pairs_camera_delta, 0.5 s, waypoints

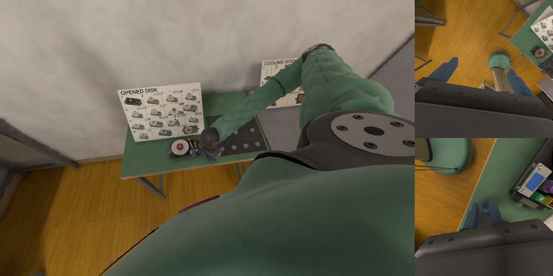R 12 107 815, -1 53 85, -74 -57 35, 24. L -680 -8 152, 0 53 85, 85 -44 28, 110. Base. Head -32 58. Camera 770, 0 -53 -85

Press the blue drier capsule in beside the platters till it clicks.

R: position x=+0 y=+3 z=+5 rotation rx=+0.0 ry=-0.1 rz=-0.9 | L: position x=+0 y=+0 z=+0 rotation rx=+0.0 ry=-0.1 rz=+0.0 | base forward=+0 left=+0 turn_left=+0.0 | head pan=+0.2 tilt=-0.1
